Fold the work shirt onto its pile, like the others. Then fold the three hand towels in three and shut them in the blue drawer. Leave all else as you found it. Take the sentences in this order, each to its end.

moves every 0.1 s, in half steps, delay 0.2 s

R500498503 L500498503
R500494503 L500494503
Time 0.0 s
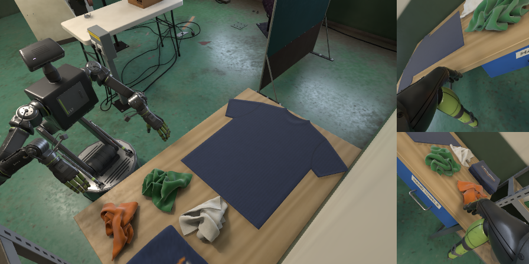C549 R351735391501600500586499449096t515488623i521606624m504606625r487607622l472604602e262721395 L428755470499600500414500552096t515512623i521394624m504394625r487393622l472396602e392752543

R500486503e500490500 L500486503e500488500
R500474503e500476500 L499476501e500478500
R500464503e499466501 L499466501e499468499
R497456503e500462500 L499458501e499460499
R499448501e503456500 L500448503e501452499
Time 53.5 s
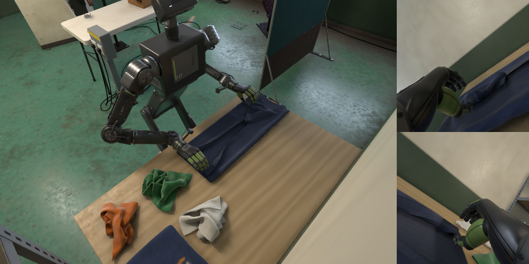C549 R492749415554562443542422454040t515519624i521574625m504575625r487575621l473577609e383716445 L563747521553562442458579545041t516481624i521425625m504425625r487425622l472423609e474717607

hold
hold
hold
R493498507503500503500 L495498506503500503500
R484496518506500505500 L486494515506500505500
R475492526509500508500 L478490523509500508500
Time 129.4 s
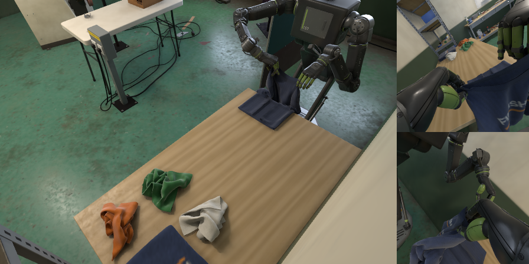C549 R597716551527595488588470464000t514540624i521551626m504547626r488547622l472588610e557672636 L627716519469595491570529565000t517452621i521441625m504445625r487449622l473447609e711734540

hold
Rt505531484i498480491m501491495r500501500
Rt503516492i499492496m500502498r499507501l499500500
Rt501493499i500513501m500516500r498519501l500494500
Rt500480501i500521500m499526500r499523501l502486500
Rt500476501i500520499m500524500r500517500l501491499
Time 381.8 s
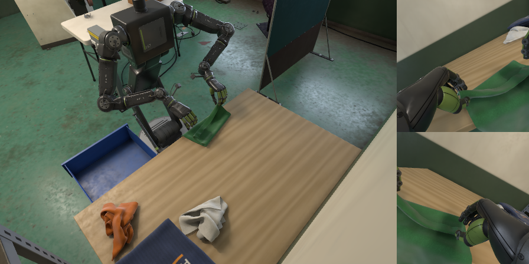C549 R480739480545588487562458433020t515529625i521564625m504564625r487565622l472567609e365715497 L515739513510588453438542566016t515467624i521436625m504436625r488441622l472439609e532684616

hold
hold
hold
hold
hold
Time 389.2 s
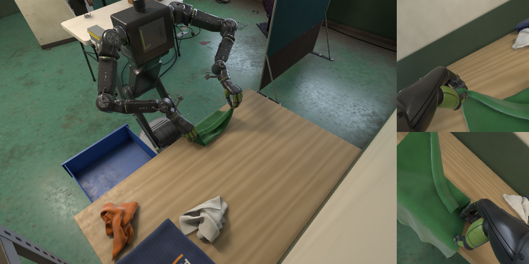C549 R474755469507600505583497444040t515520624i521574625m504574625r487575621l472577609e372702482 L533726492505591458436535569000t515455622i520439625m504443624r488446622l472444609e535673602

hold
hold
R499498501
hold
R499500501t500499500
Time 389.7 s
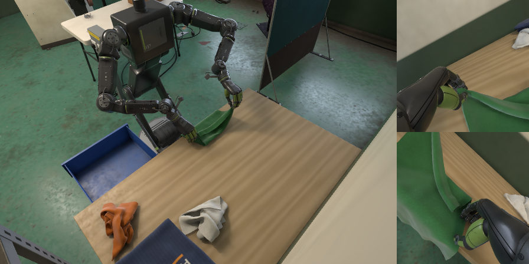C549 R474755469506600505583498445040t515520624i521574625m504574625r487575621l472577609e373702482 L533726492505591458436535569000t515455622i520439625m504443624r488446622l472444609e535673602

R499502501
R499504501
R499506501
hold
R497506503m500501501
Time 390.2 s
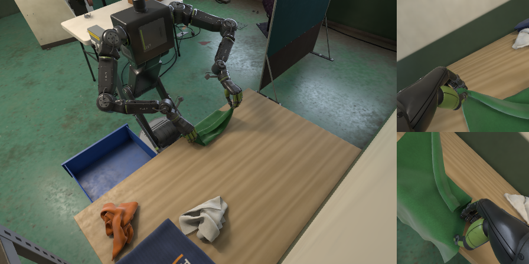C549 R474756469506600505583498445040t515519624i521574625m504574625r487575621l472577609e373702482 L533726492505591458436535569000t515455622i520439625m504443624r488446622l472444609e535673602

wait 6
Rt500502500i500498500m500499501r500498500l500497500
Rt500505500i500495500m500496500r500495500l500495500
Rm500495500l500495500
Ri500495500m500495500r500496500l500495500
Rt500504500i500495500m500495500r500496500l500495500
Rt500504500i500495500m500496500r500496500l500495500
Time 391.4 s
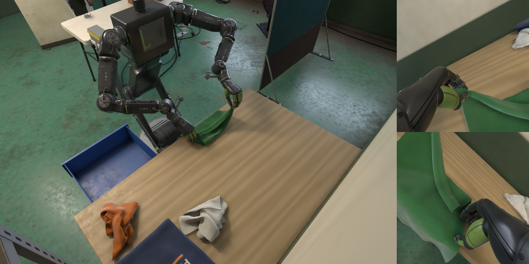C549 R474756469506600505583497445033t515522624i521570625m504570625r487571621l472572609e373702482 L532726492505591458436535569000t515455622i520439625m504443624r488446622l472444609e534673602

Rt500505500i500495500m500496500r500496500l500495500
Rt500505500i500495500m500496500r500496500l500495500
Rt500506500i500495500m500496501r500496500l500495500
Rt500506500i500494500m500496501r500496500l500495500
Rt500506500i500494500m500496501r500496500l501495500
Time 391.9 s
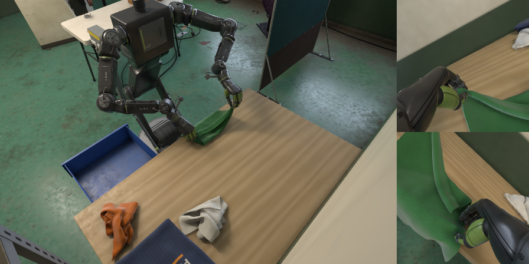C549 R474756469506600505583498445024t515525625i521563626m504564625r487565621l472564609e373702482 L532726492505591458436535569000t515455622i520439625m504443624r488446622l472444609e534673602

Rt500507500i500494500m500495500r500496500l501495500
Rt500507500i500493500m500495500r500496500l500495500
R496506502t500507499i500493499m500495500r500496500l500495500
Rt500508499i500492499m500495500r500495500l500495500
Rt500508499i500493498m500495500r500495500l500495500
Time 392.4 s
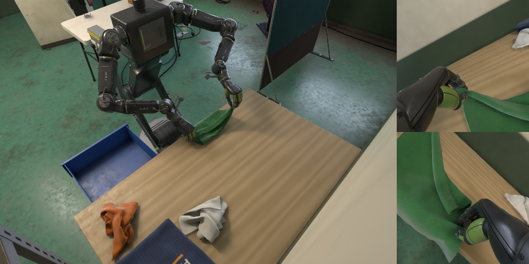C549 R474755469506600505583497445009t515532625i521555626m504557625r487558621l472556609e373702482 L533726492505591458436535569000t515455622i520439625m504443624r488446622l472444609e534673602

Rt500503499m500495500r500495500l500495500
Rt500502499m500495500r500495500
Ri500499500m500495500r500495500
Rt501512497i499495498m500498499r500495500
Rt502525491i498489495m500496497
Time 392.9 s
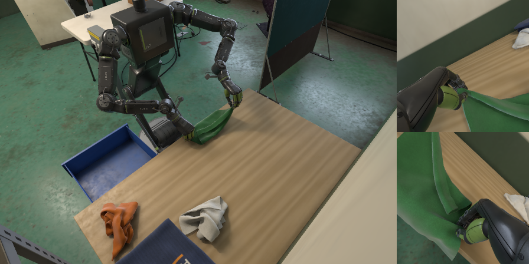C549 R474755469507600505583497445003t515533625i521551626m504550626r487551622l472549609e373702482 L533726492505591458436535569000t515455622i520439625m504443624r488446622l472444609e534673602

Rt504537484i498482492m501493495
Rt504537483i498481491
hold
Ri498480491m500491496
hold
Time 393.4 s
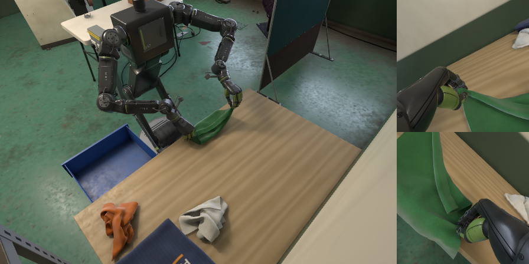C549 R474756469506600505583497445000t515537625i521551626m505550625r487547621l472549609e373702482 L532726492505591458436535569000t515455622i520439625m504443624r488446622l472444609e534673602

hold
Rt504536482i497480490
Rm502492496
hold
R499506501i497479490
hold
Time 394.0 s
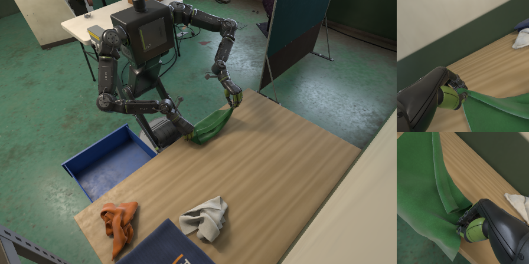C549 R474756469506600505583498445000t516537625i521551626m503548625r487547621l472549609e373702482 L533726492505591458436535569000t515455622i520439625m504443624r488446622l472444609e534673602

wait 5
R497504503
hold
hold
R499504501 L503498497e501490493
L507500493e500494489
R500502500500502500500 L512502487499500499500
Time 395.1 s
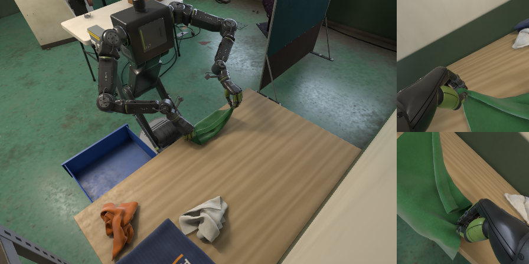C549 R474756469506600505583498445000t516537625i522551626m504549625r487547621l472549609e373702482 L533726492505591458436535569000t515455622i520439625m504443624r488446622l472444609e534673602

R500500500 L516502485497500497500
R501498499500504497500 L519502482
R501496499500504497500 L519504480497500497500
R501496499500504497500 L519504480496500496500
R503496497m501491495 L519504482
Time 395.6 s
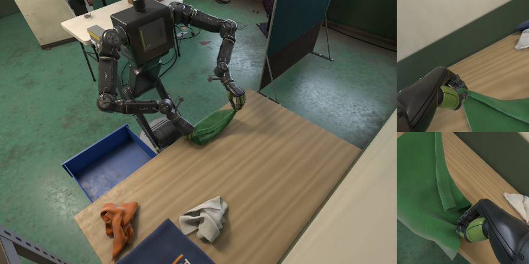C549 R474755468507600505582497443000t516537625i522551626m504549625r487547621l472549609e373703482 L537727487506590457437537568000t515455622i520439625m504443624r488446622l472444609e534673599

R504496498500504500500 L519502482497500497500
R504494498500504500500 L521502481496500496500
R503494497500504497500 L519504480e491504478
R504494496500504497500 L518506481497500497500e491502475
R503496497500504497500 L521504481496500496500
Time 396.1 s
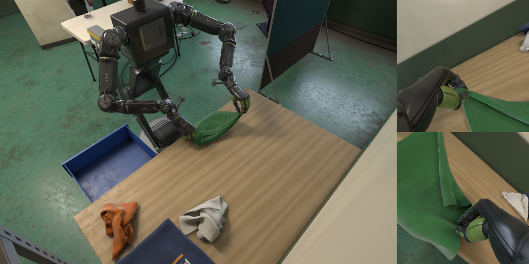C549 R475755468508600505580497440000t516537625i522551626m505549625r487547621l472549609e374703483 L543728481508589454438541567000t515455622i520439625m504443624r488446622l472444609e532675595

R503498497 L519506482496498496500
R503498497499504499500 L519504482496498496500
R504498496499504499500 L518506481496500496500
R504498496500504497500 L521506481496500496500
R505498494500504497500 L519506482496500496500
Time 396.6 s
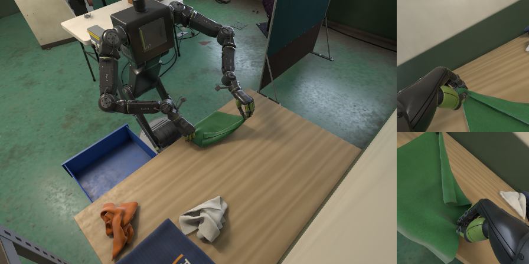C549 R477754466510599504578495437000t516537625i522551626m505549625r487547621l472549609e375703483 L548730476511587452439545566000t515455621i520439625m504443624r488446622l472444609e529677590

R504498496499504499500 L519506482494500495500
R504498496499504499500 L519508482494500495500
R505498494499504499500 L519506482494500495500
R507498493500504497500 L519506482496500496500
R507496493498504496500 L519506480496500496500
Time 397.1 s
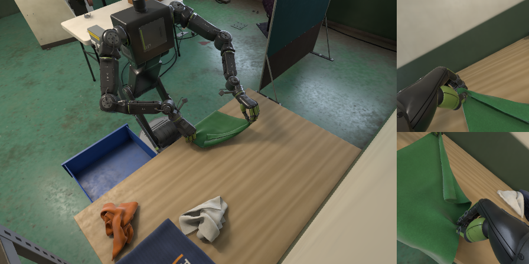C549 R478754464512599504575493435000t516537625i522551626m505549625r487547621l472549609e376704484 L554733470515584448441550564000t515455621i520439625m504443624r488446622l472444609e525681585

R507498493497504497500 L521506481494498495500
R505498494499504499500 L516506482494498495500
R505498494499504499500 L515506487496500496500
R504498496499504499500 L512504490497500497500
R503498497 L508504494497500497500
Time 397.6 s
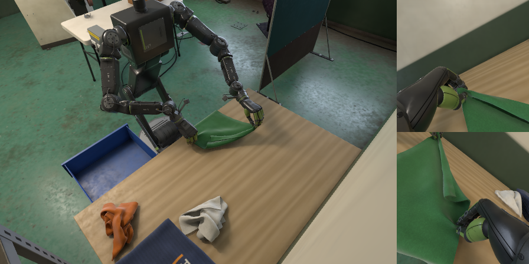C549 R480754462514599502573491432000t516537625i522551626m505549625r487547621l472549609e378705484 L559735464518581444443555561000t515455621i520439625m504443624r488446622l472444609e519686577

L504500498
L500498503
hold
hold
hold
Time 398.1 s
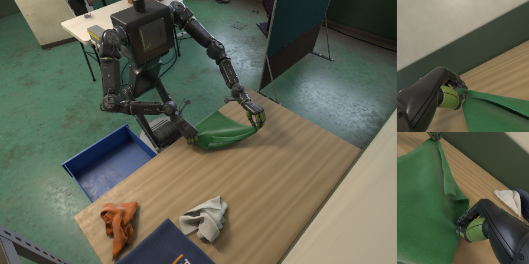C549 R481754461515599502572490431000t516537625i522551626m505549625r487547621l472549609e379705485 L561737462519580443444556561000t515455621i520439625m504443624r488446622l472444609e514688573

hold
L499494504
hold
L500494506
hold
hold
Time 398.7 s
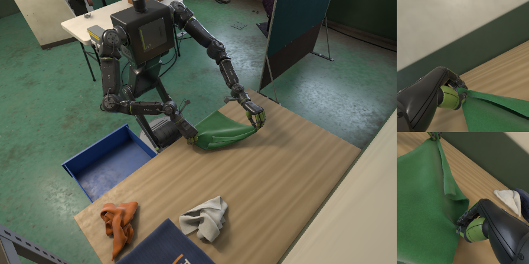C549 R481754461515599501572490431000t516537625i522551626m505549625r487547621l472549609e379705485 L561736462519580443444556561000t515455621i520439625m504443624r488446622l472444609e514688574

L497496503
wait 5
L497502503
L499510504t503485492i500513495m501502498r499496500l499496501
L499514504t501507501i500498499m500489501r499485501l499489502
L499512504501500501500t500527503i500484500m500481501r500480500l499479501
L496508504504500504500t500532503i500481500m500483501r500479499l501480499
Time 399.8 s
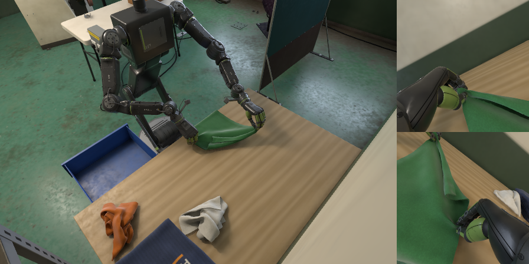C549 R481754461515599501572490431000t516537625i522551626m505549625r487547621l472549609e379705485 L561738463519580443444556561000t515455621i521439625m504443624r488445622l472443609e513689573

L496502504504500504500t500527501i500481500m500485500
L497498506503500503500t500511500i500492500m500493500l501493499
L496498507504500504500i500499500
L495494506504500504500i500502500
L496490507504500504500t500499500i500502500
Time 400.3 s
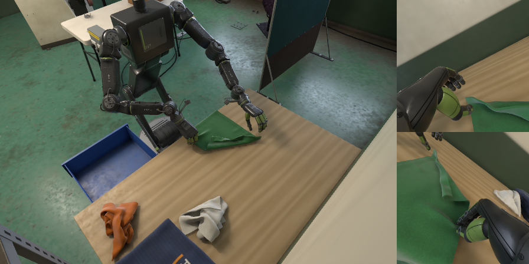C549 R481754461515599501572490431000t516537625i522551626m505549625r487547621l472549609e379705485 L561741463517582446442553562052t515487624i521418625m504421625r487421621l472420609e513688572

L495486506
L496482507506500503500
L493478507506500505500
L495470509506500505500
L490466510506500505500e524452503
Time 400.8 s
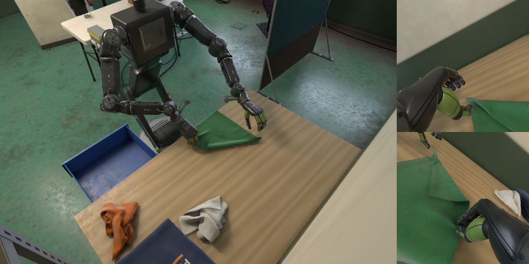C549 R481754461515599501572490431000t516537625i522551626m505549625r487547621l472549609e379705485 L559739464514585449441548564051t515486624i521420625m504420625r487420621l472418609e517683573

L491466513506500505500e523450505
L493478510
L497490506
hold
hold
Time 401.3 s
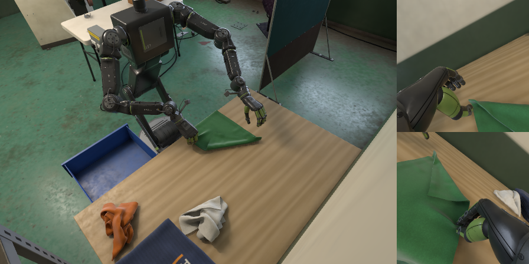C549 R481754461515599501572490431000t516537625i522551626m505549625r487547621l472549609e379705485 L558731466510588453439543566051t515486624i521420625m504420625r487420621l472418609e523672575

hold
hold
L497498503
hold
L497500503
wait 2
L492496509503500500500t500495500i500505500m500505500r501505500l500504500
L482496516504498501500
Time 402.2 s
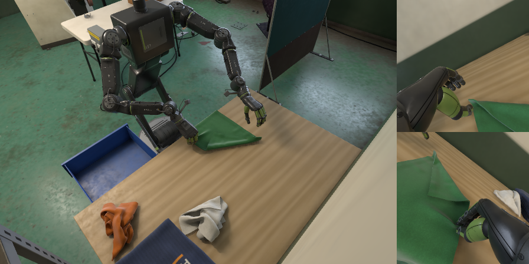C549 R481754461515599501572490431000t516537625i522551626m505549625r487547621l472549609e379705485 L558732466510588453439543566051t515486624i521420625m504420625r487420621l472418609e523672575

L473498526507498504500t500499500i500501500m500501500l500504500
L467500532509500505500t500492500i500503500m500501500
L466500537510500504500t500499500i500501500m500501500
L462502538511498505500t500493499i500504500m500503500
L460504540511498505500t500502500i501500500m500501500e513478515
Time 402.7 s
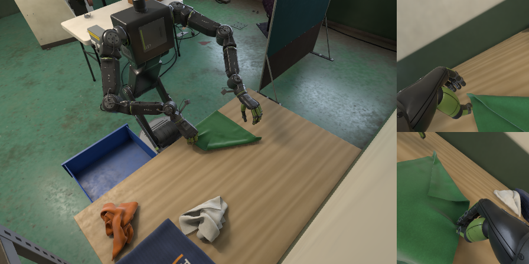C549 R481754461515599501572490431000t516537625i522551626m505549625r487547621l472549609e379705485 L553732471509590457437538568043t515482624i521424625m504424625r488425621l472423609e527670580

L462504538511498505500
L462506535511500505500i500499500
L462506535513500507500
L462508535513500507500
L464512535513500507500
